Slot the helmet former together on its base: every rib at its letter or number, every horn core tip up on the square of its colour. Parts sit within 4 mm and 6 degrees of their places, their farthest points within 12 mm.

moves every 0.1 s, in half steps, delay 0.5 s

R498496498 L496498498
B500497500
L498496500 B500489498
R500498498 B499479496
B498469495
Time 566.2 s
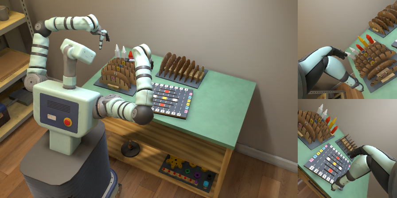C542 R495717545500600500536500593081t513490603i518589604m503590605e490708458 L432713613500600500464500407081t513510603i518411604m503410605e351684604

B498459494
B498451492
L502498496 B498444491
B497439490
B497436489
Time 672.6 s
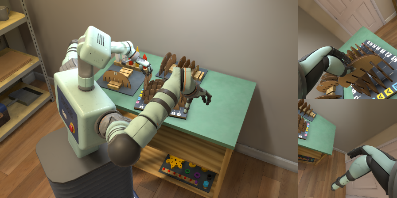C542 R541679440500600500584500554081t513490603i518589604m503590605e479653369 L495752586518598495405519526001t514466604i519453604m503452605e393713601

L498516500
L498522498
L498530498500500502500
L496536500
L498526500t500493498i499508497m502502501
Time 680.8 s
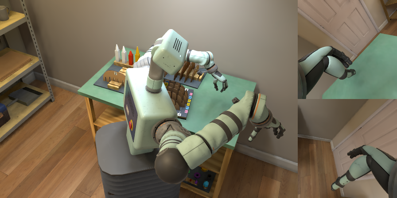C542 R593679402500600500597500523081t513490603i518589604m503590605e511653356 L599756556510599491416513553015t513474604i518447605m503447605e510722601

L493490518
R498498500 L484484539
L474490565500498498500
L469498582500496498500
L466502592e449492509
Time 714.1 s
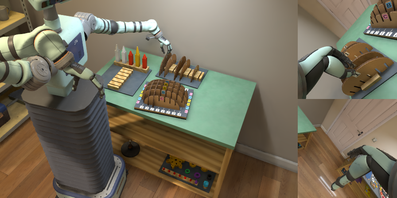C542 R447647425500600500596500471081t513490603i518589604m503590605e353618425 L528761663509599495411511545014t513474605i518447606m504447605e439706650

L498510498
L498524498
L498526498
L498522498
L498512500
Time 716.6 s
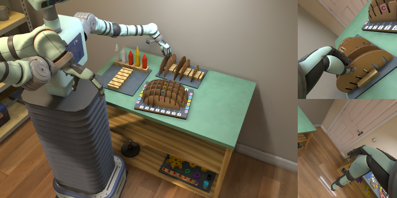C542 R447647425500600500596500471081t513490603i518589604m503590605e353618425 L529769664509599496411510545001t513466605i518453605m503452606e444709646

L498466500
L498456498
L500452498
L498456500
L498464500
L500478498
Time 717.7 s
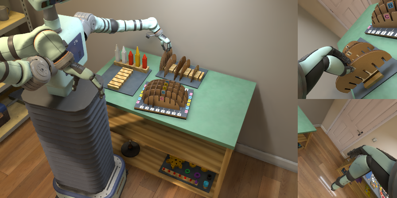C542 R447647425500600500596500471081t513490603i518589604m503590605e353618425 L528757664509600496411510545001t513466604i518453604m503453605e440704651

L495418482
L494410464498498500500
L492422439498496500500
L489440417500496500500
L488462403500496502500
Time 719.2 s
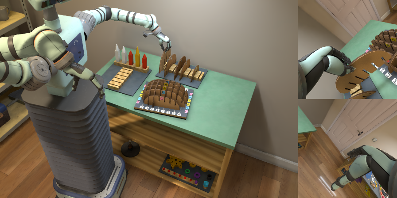C542 R447647425500600500596500471081t513490603i518589604m503590605e353618425 L523732621508600496407509537001t513466604i518453604m503453605e431687661

L489498415498494500500
L492506435
L493512455
L495518478
L496518494
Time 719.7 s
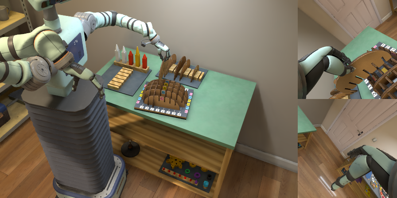C542 R447647425500600500596500471081t513490603i518589604m503590605e353618425 L520730590507600496405508531001t513466604i518453604m503453605e445695653

L498510502
hold
hold
hold
L498502500500498502500
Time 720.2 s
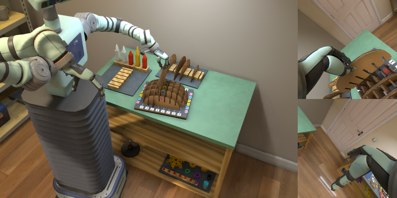C542 R447647425500600500596500471081t513490603i518589604m503590605e353618425 L519734579507600496405507529001t513466604i518453604m503453605e450701648

L498508502
L498516502
L498526502
L498544500
L498556500
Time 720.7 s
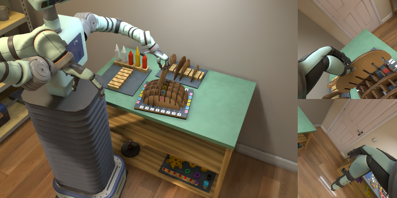C542 R447647425500600500596500471081t513490603i518589604m503590605e353618425 L519735580506600496405507529001t513466604i518453604m503453605e449702647

L498550502
L498538502
L500526500
L500522500
L500520502
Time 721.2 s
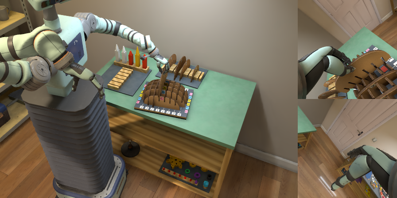C542 R447647425500600500596500471081t513490603i518589604m503590605e353618425 L519744579506600495404507528001t513466604i518453604m503453605e447706646

L500516502
L498510502
hold
hold
hold
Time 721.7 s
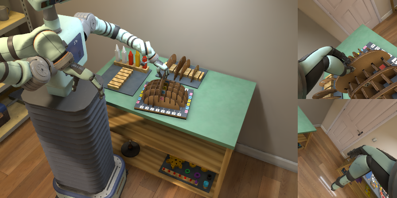C542 R447647425500600500596500471081t513490603i518589604m503590605e353618425 L519752579506600495404507528001t513466604i518453604m503453605e445711644

L498518500
L498538500
L500546502
L500546502
L498536502t502495498m501501500
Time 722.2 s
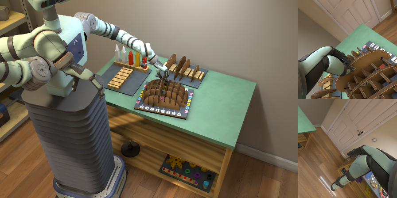C542 R447647425500600500596500471081t513490603i518589604m503590605e353618425 L519754580506600496404507528001t513466604i518453604m503453605e444712644

L498526500t502491497m502502500
L498514502t503488495
Lt503484494m501504500
Lt503484493m500505499
Lt502484493i499507497m499506498
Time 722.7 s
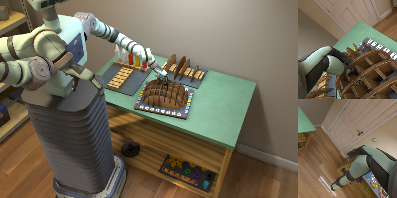C542 R447647425500600500596500471081t513490603i518589604m503590605e353618425 L519764580506600495404507528001t513466604i518453604m503452605e442715641

Lt501487495i499505498m499505498
L500500500t500496498i500502499m500502499
L500496500t500501500i501500500m501500500
Lt501502500i500499500m501499500
Lt501502500i500498500m501498500
Lt500502500i500497500m500497500
Lt500504500i500496500m500496500
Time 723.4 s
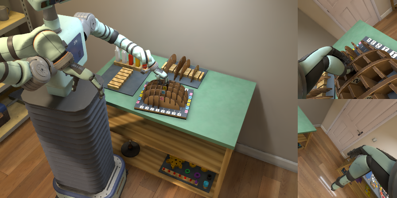C542 R447647425500600500596500471081t513490603i518589604m503590605e353618425 L519766580506600495404507528001t513465604i518452604m504452607e442717641

Lt500503500i500495500
hold
L500490500
L500472500i501498501
L500456500i501500500
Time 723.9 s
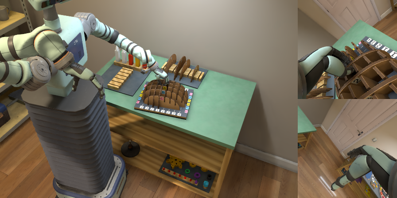C542 R447647425500600500596500471081t513490603i518589604m503590605e353618425 L519766580506600496404507528006t514469604i518450604m505450607e442717641

L498454500t500501500i500501500m500498499
L498464502t499502500i499502500m499499499
Li499502501m499500499
L500492500t499502501
L500496500
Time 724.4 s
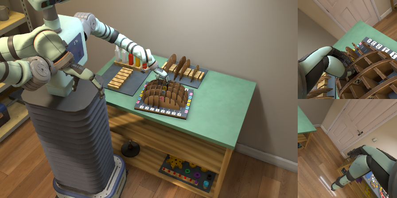C542 R447647425500600500596500471081t513490603i518589604m503590605e353618425 L519763580506600496404507528013t514471604i518445604m505447607e442716641

hold
hold
Li500499500
L498498502
hold
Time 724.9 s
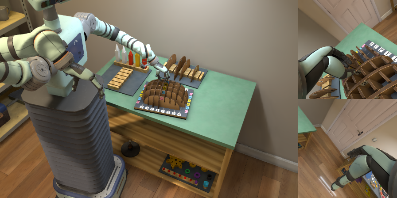C542 R447647425500600500596500471081t513490603i518589604m503590605e353618425 L519756580506600496404507528014t513474604i518447605m504446606e444713643

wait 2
B503502492
B508505475
B513508459
B516510450
B516511450
B513509460
B507504477
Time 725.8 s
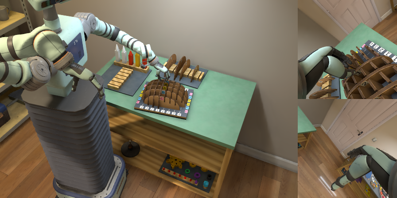C542 R446647425500600500596500471081t513490603i518589604m503590605e352618426 L519756579506600496405507529015t513474605i518447605m504446606e445713643

hold
hold
hold
hold
hold
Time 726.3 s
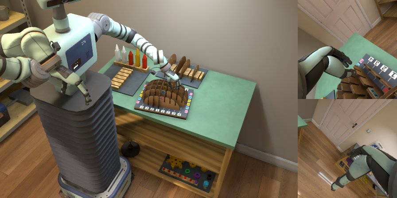C542 R438647420499600500589500455081t513490603i518589604m503590605e344618436 L535757560504600495411506544015t513474605i518447605m504446606e471713635

hold
hold
hold
hold
L496494504
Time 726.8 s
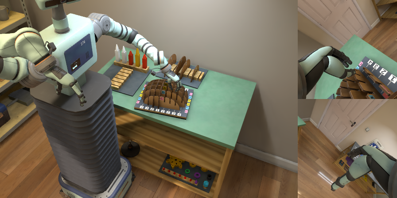C542 R434647419500600500589500454081t513490603i518589604m503590605e343618436 L534756557505600495411507546015t513474605i518447605m504446606e473713634

L501488520
L507484543
L514488569
L517496591500500498500
L516500601
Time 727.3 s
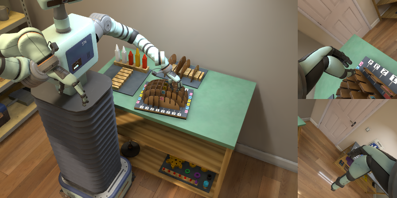C542 R436647419500600500589500454081t513490603i518589604m503590605e343618436 L535756558505600495411507546015t513474605i518447605m504446606e473712634

L518502603
L518502601500500498500
L518502601
L518504601
L518504599502498498500
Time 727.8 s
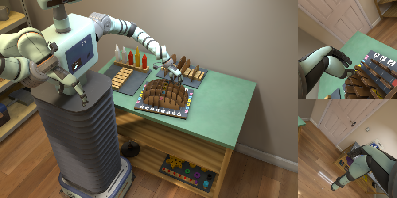C542 R436647419500600500589500454081t513490603i518589604m503590605e343618436 L538754572505600495411507546015t513474605i518447605m504446606e469704643

L518504599
L518504601e500458508
L518502603500500498500e490500505
L520502601
L518504599502500498500
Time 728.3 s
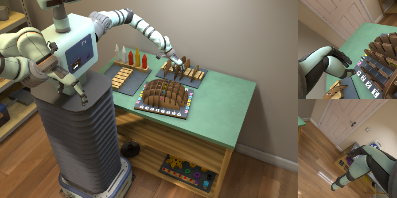C542 R436647419500600500589500454081t513490603i518589604m503590605e343618436 L544756603507600494411509546015t513474605i518447605m504446606e464684654

L516506597502500498500
L515506587
L514510573502500498500
L509514551
L506514530
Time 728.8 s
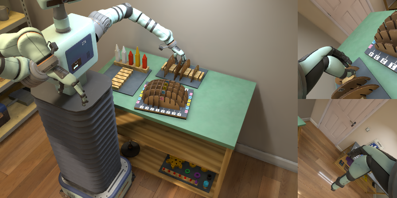C542 R436647419500600500589500454081t513490603i518589604m503590605e343618436 L549757628508600494411510545015t513474605i518447605m504446606e462683655

L503506512
L500500502
hold
hold
hold
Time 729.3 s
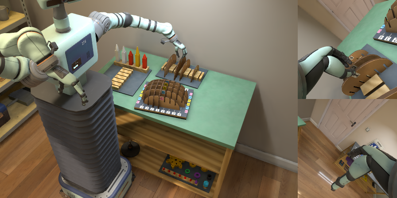C542 R436647419500600500589500454081t513490603i518589604m503590605e343618436 L553761650509599495411511545015t513474605i518447605m504446606e462695651

hold
L498496498
L498496496
hold
L500496498
hold
